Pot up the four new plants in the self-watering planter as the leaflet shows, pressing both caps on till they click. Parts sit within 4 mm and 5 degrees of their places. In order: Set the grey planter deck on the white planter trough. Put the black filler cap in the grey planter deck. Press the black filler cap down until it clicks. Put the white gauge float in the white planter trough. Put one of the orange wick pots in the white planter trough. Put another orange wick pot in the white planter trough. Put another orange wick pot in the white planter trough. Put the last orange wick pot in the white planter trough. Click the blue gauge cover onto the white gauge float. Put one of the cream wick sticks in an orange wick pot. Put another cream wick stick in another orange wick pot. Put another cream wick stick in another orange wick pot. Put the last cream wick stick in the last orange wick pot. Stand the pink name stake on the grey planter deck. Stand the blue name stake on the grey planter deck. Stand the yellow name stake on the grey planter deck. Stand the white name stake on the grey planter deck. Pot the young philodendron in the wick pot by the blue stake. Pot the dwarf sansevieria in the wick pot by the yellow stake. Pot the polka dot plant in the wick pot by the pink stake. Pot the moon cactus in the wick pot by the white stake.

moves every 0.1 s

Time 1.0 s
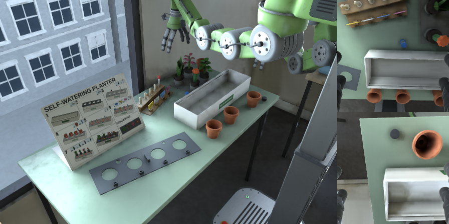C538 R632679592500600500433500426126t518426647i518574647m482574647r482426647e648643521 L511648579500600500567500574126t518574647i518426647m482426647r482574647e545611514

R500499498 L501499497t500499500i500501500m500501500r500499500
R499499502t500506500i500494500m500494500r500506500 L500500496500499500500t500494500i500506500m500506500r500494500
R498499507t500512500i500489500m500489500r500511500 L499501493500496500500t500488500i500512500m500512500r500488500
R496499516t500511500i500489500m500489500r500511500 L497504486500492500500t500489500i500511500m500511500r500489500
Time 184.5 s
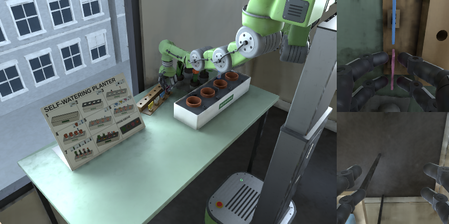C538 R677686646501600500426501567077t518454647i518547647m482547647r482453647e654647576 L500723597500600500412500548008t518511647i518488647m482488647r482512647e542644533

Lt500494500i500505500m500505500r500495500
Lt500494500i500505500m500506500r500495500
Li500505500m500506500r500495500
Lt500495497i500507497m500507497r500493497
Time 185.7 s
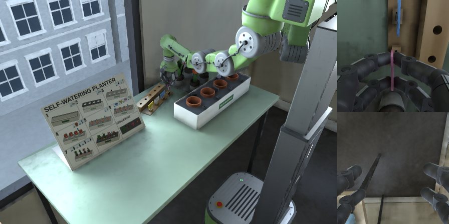C538 R677686646501600500426501567077t518454647i518547647m482547647r482453647e654647576 L503714596500600501412500548000t519505646i518493646m482494646r482506645e544646531

L531474491499503500500
L541478490500503500500
L547480489500504499500
L549481488499505499500
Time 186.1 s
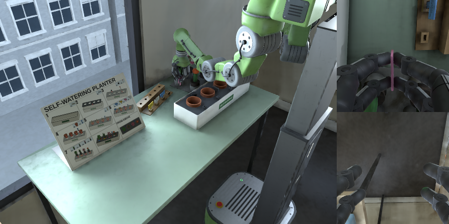C538 R677686646501600500426501567077t518454647i518547647m482547647r482453647e654647576 L521704592499600501415499553000t519505646i518493646m482494646r482506645e554653524

L549482488498505499500
L550483488499504499500
L550482488499504499500
L550482487499505499500
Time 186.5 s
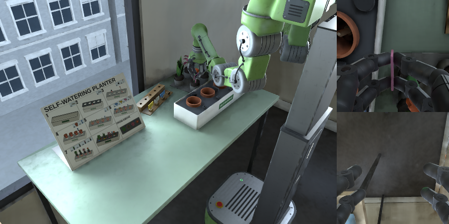C538 R677686646501600500426501567077t518454647i518547647m482547647r482453647e654647576 L543696587499600501419499559000t519505646i518493646m482494646r482506645e565655517

L550482488499505499500
L550483488499504499500
L550482488499504499500
L550483488499505499500
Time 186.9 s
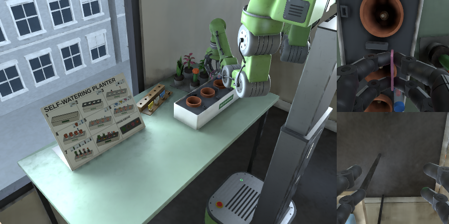C538 R677686646501600500426501567077t518454647i518547647m482547647r482453647e654647576 L564689582500600501423499564000t519505646i518493646m482494646r482506645e574653510

L551483488499505499500
L548487488499504499500
L544493489499504499500
L534500491499503499500
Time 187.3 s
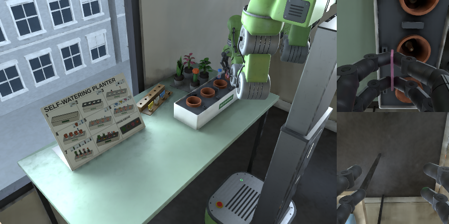C538 R677686646501600500426501567077t518454647i518547647m482547647r482453647e654647576 L584684578500600500427500568000t519505646i518493646m482494646r482506645e580650506

L518508494
L506509497
hold
hold
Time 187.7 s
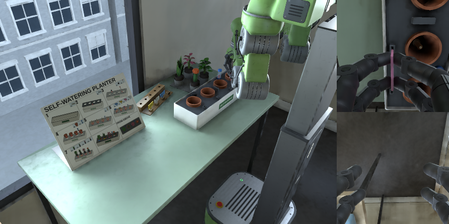C538 R677686646501600500426501567077t518454647i518547647m482547647r482453647e654647576 L587687577500600500427500569000t519505646i518493646m482494646r482506645e582652505

hold
L501500498500501500500
hold
hold
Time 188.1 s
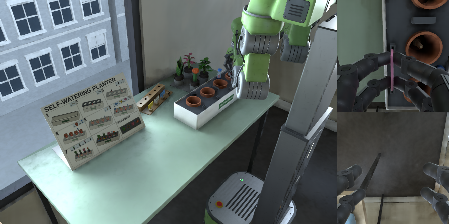C538 R677686646501600500426501567077t518454647i518547647m482547647r482453647e654647576 L587687577500600500428501569000t519505646i518493646m482494646r482506645e582652505

L500505499499501499500
L499511499499503498500
L499517499e499508498
L500520498t500474483i500538472e500507495
